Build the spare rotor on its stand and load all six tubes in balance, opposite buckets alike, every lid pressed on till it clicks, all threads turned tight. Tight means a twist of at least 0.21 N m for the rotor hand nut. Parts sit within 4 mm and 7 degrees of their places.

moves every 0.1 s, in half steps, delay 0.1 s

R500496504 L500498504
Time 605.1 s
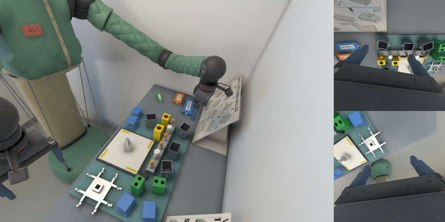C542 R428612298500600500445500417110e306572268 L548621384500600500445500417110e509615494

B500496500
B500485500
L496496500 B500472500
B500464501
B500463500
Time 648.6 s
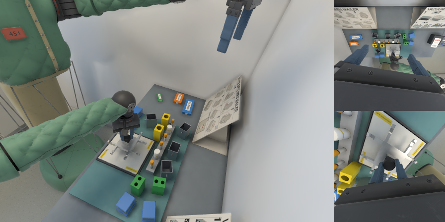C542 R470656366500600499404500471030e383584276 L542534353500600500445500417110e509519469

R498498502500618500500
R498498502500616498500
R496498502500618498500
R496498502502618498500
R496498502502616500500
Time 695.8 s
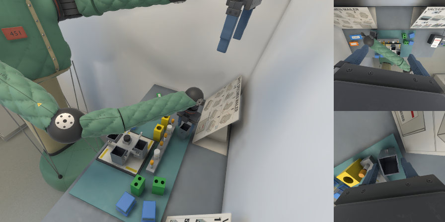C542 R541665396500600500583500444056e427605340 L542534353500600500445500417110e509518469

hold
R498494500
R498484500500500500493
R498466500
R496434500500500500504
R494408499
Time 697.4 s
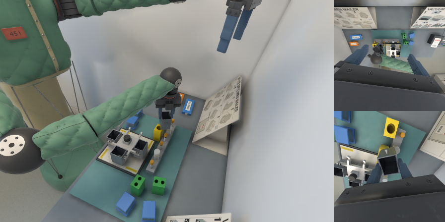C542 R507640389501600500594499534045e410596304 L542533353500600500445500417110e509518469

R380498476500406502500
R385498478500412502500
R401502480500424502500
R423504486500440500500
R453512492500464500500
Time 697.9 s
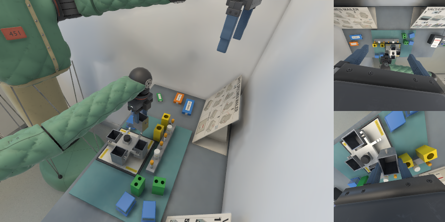C542 R480640383500600500546500589045e395593288 L542533353500600500445500417110e509519469

R476518496500484502500
R492514499500494502500
hold
hold
hold
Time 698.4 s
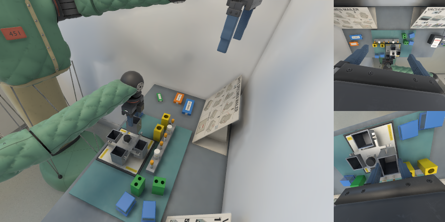C542 R476644382500600500535500594045e394594287 L543534353500600500445500417110e509519469

R498504500
R500512502
R500512502
R498508500
R498512500
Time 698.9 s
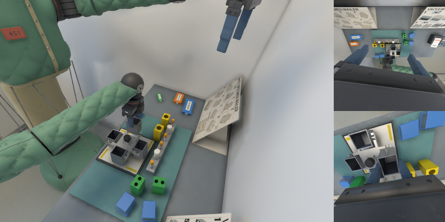C542 R476646383500600500535500594045e394595288 L542533353500600500444500417110e509519469

R498520500
R498530500
R496540500
R496544500
R496544500
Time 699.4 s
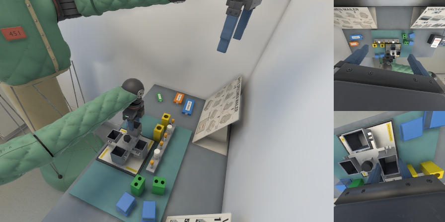C542 R476654383500600500535500594045e392600289 L542534353500600500445500417110e509519469

R498536500
R498524500
R498508500
hold
hold
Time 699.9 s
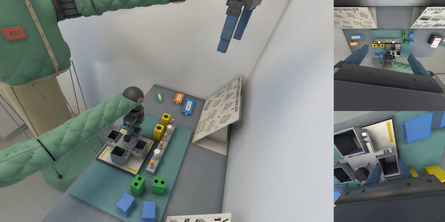C542 R476661383500600500535500594045e391602289 L542533353500600500445500417110e509519469

R496500500500500500512
hold
hold
hold
R498490500
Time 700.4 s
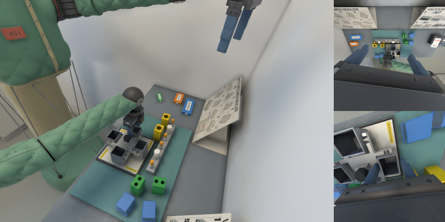C542 R476662383500600500535500594057e391602289 L542534353500600500445500417110e509519469

R498476500
R498458500
R498440500
R499440488500492500500
R503458470500480500500
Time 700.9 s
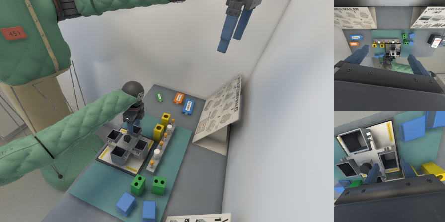C542 R476652382500600500533500594057e392597288 L542534353500600500444500417110e509519469

R509480443502462500500
R515490411502442500500
R519496387500426498500
R520498377500420498500
R520496375500418500500
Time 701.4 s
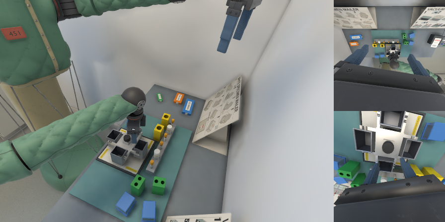C542 R480649362500600501489499599057e386590280 L542534353500600500445500417110e509519469

R523496371500414500500
R522496375500416498500
R520498375500416498500
R519502387498424498500
R516512409498438500500
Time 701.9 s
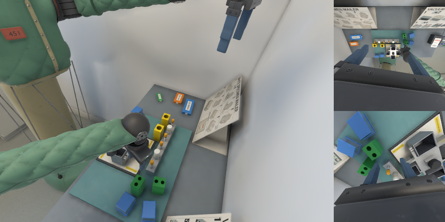C542 R487650327500600501421499561057e375580270 L542534353500600500445500417110e509519469

R509520439500456500500
R505526468500476500500
R501522488
hold
hold
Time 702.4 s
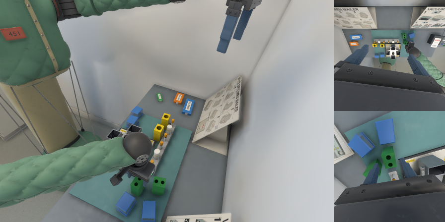C542 R489655318500600501410499543057e373581269 L542534353500600500444500417110e509519469

R498498502500498500500
hold
hold
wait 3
R498496504
hold
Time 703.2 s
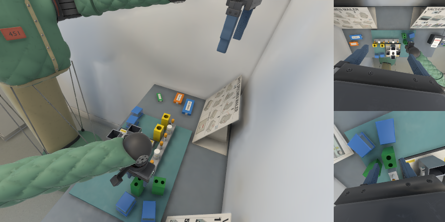C542 R489655318500600501409499542057e373581269 L542534353500600500445500417110e509519469

hold
hold
R500510502500502500496
R500522502
R498528502
